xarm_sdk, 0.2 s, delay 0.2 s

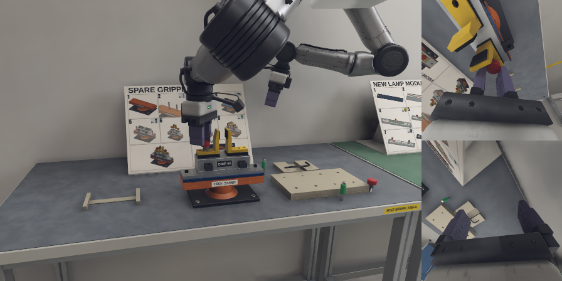R 189 -233 209, 23 0 -97, 0 -100 0, 94. L 362 153 163, 0 0 -100, 28 96 0, 23. Base. Camera 179 923 392, 19 -94 -28, -98 -20 0
right.set_servo_cartesian([189.0, -233.5, 208.9, 179.8, -13.1, 0.0])
right.set_gripper_position(850)
left.set_servo_cartesian([361.8, 153.0, 162.8, -179.9, 0.0, 163.7])
left.set_gripper_position(207)
base.move(0.0, 0.0, 0.0)

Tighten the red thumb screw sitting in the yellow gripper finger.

right.set_servo_cartesian([188.6, -233.2, 208.8, 179.8, -13.0, 0.0])
left.set_servo_cartesian([361.8, 156.9, 162.7, -179.9, 0.1, 179.0])
left.set_gripper_position(342)
base.move(0.1, 0.0, 0.0)
